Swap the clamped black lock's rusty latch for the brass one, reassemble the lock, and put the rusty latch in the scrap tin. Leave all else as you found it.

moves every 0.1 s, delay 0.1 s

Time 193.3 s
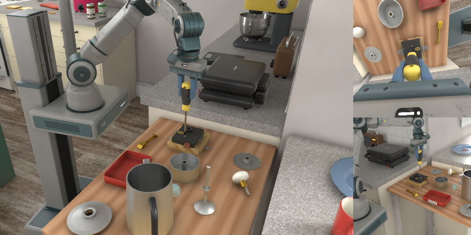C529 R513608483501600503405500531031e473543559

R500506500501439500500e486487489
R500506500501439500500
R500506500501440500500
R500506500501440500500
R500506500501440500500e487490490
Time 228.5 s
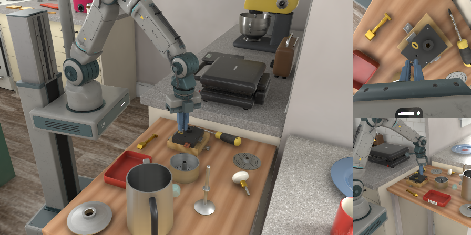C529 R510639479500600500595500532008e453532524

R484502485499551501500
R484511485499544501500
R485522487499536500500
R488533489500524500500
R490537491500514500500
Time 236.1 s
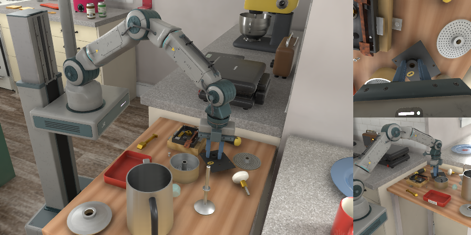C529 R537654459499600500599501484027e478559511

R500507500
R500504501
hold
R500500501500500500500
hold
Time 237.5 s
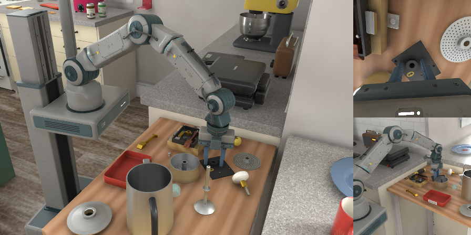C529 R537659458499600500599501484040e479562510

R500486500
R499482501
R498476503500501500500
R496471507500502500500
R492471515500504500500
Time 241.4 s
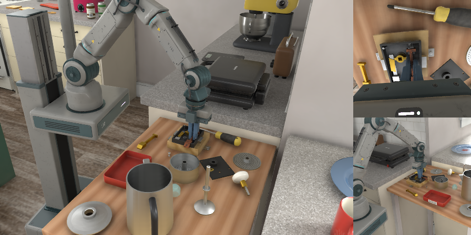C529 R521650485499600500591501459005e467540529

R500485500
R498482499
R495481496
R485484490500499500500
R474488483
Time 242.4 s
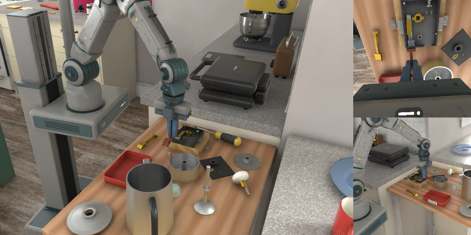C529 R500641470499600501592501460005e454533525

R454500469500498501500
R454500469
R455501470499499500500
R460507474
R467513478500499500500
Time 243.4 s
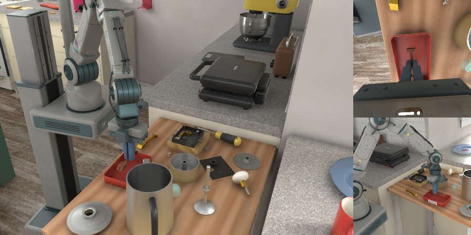C529 R469648449499600501593501463005e445534511

hold
R500504500
R500510500
R500517500
R500520500
R500519500e509509493
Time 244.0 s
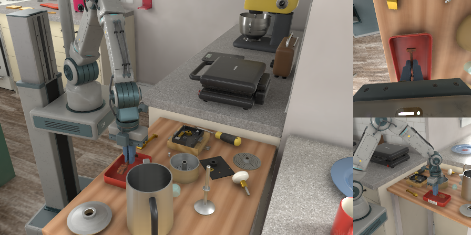C529 R469651449499600501593501463005e446535509

R500515500
R500509500
R500505500
hold
hold
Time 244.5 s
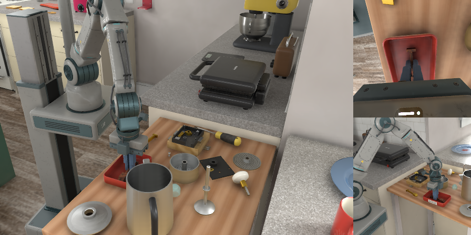C529 R469658449499600501593501463005e449538507

hold
hold
R500500500500500500515
hold
hold
hold
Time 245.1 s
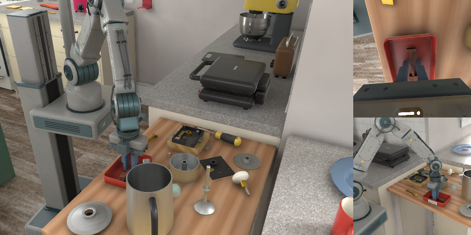C529 R469659449499600501593501463020e449538507

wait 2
R500496500
R500492500
R500485500
R500480501
R501478503
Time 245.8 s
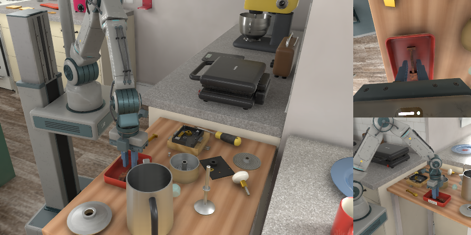C529 R469654449499600500593501463020e448537508

R502481508500501500500
R506488520500502500500
R510494533500504500500
R513498545500505500500
R514501550500505500500
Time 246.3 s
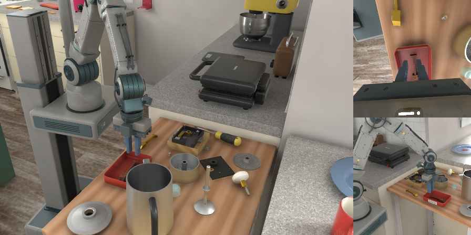C529 R472647459499600500591501459020e445531516

R515502552500505500500
R515502551500506500500
R515502549501506500500
R513503545501505500500
R510504534500504500500
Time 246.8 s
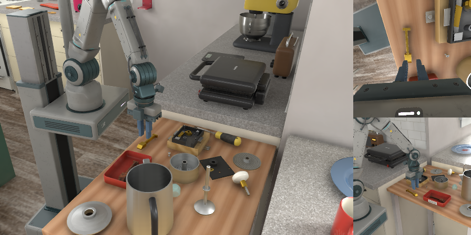C529 R479649485499600500587501451020e442526530

R506504521500503500500
R503503510
hold
hold
hold
R500503500500501500506
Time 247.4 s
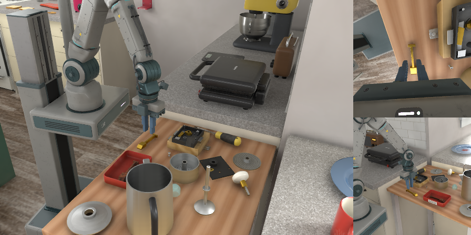C529 R481650493499600500585501447020e442525534

R500508500e508503500
R500513500
R501516500
R500517500
R500515500
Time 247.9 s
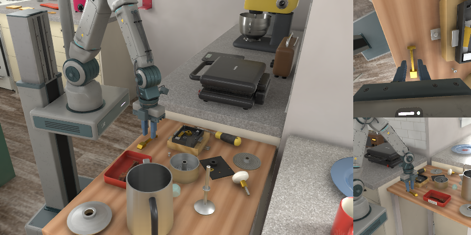C529 R481656493499600500585501447026e446527533

R500510500
R500506500
hold
hold
hold
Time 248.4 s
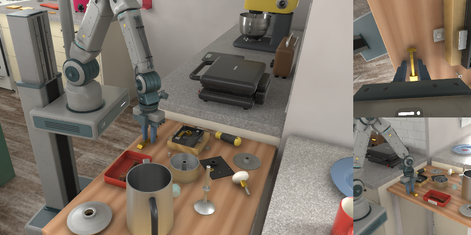C529 R481660493499600500585501447026e449529530

R500500500500500500474
hold
hold
hold
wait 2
R500497500
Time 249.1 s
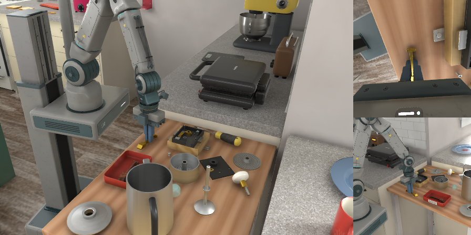C529 R481660493499600500585501447005e449529530

R500492500
R501485499
R503477499
R509468498500499500500
R516463497500498500500
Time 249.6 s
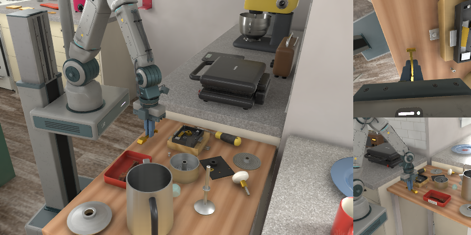C529 R482652493500600500585501447005e446527533

R528469494500497500500
R540479491500497500500
R551490489500496500500
R555497488500495500500
R555502489500495500500e538521492
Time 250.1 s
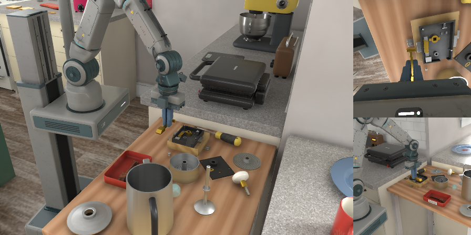C529 R500641489499600500588501452005e447527534

R551504490500495499500e536522492
R539508493500496499500
R524510494500497499500
R511510496
R504507499
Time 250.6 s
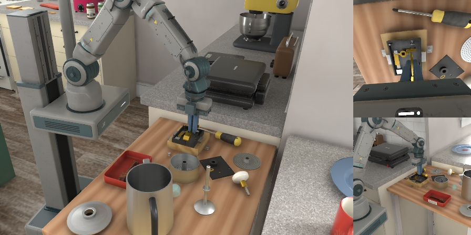C529 R521644485499600500591501458005e464538530

hold
hold
hold
R499502500
R499505500
R500508500
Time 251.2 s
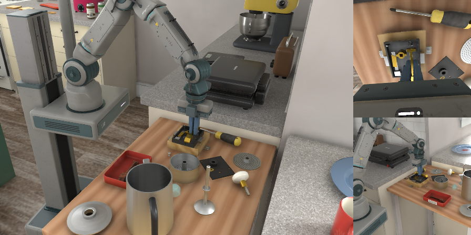C529 R521646485500600500591500458005e465538530

R500509500
R500509500
R500508500
R500506500
R500504500
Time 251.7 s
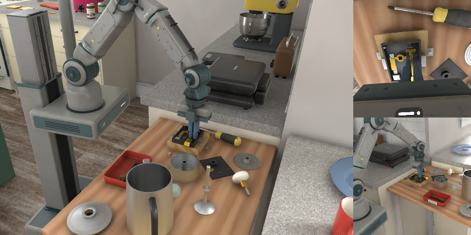C529 R521650485500600500591501458005e467540529

hold
hold
R500501500500500500510
R500501500500500500508
hold
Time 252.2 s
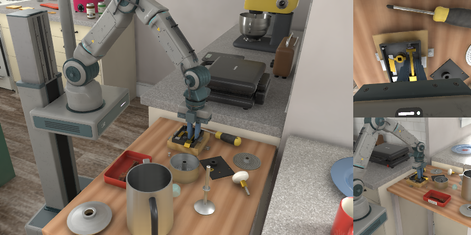C529 R521651485500600500591500458013e467540529

hold
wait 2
R500496500
R500492500
R500486500
R500482499
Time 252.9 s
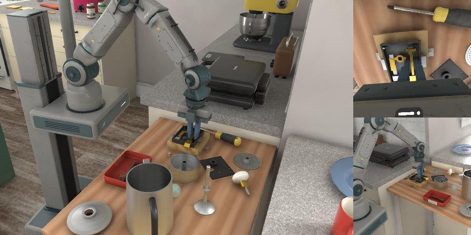C529 R521650485500600500591500458013e466540529

R503481494500501500500
R507484486500502500500
R514489474500503500500
R520495465500503500500
R524499459500503500500
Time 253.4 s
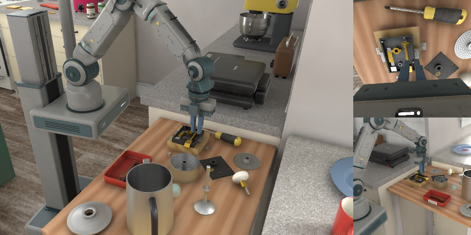C529 R525641478500600500590500455013e468542525

R524503458500503500500
R521510462500503500500
R517518470500503500500
R511519481
R505516490
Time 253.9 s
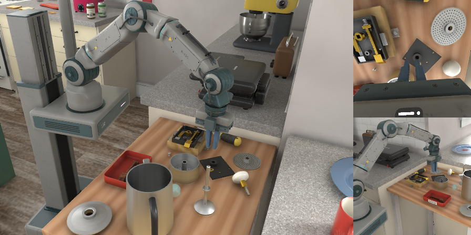C529 R536646460499600500587501451013e477557514

R502509497
hold
R500500500
hold
hold
hold
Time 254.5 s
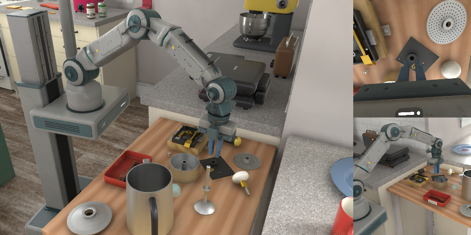C529 R537649458499600500587501451013e478558513

R500502500500500500531
R500505501e504503503
R500509501
R500511501
R500511500
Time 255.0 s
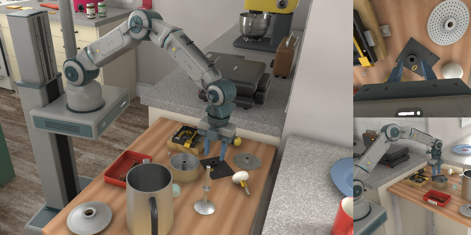C529 R537652458499600500587501451044e479559513

R500512500
R500512501
R500511500
R500508500
R500506500
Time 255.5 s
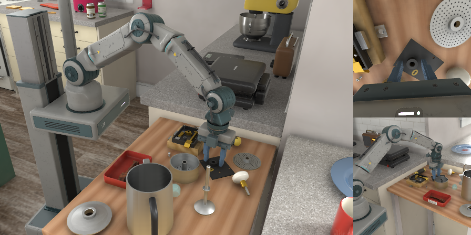C529 R537657458499600500587501451044e480562513

hold
hold
hold
R500499500500500500460
R500500500500500500460
R500500500500500500460
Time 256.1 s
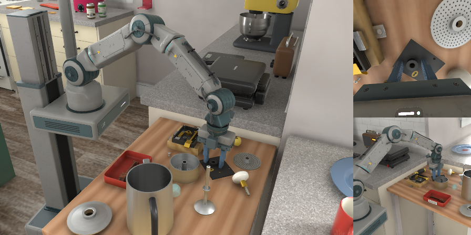C529 R537659459499600500587501451041e480562512

R500500500500500500490
R500500500500500500490
R500500500500500500490
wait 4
R500497500
R500494500
R500487500
R499480501500501500500
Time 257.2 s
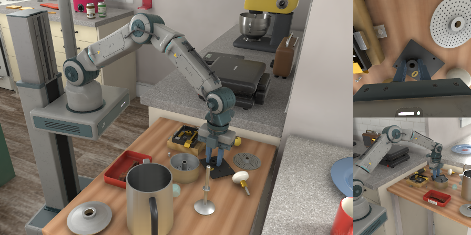C529 R537656459499600500587501451027e480561513

R497470504500502500500
R495464508500504500500
R491461515500508500500
R488465522500513500500
R483475532500519500500
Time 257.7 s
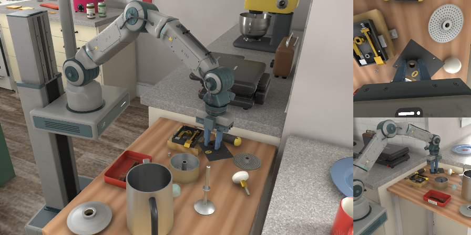C529 R534639464500600500581500441027e474550519

R479486539500525500500
R476495544500528500500
R475499545500529501500e484476536
R476504541500528501500e487482532
R481510535500525500500
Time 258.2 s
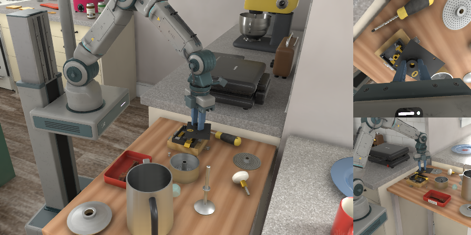C529 R521637486500600500544500410027e464537536

R487515524500518500500
R492517513500511500500
R497514505
R499508501501502500500
R500502500
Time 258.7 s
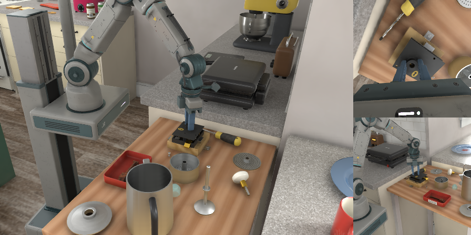C529 R517644492500600501526501404027e464536540

R500500500500500500500
hold
hold
R500501500
R500503500
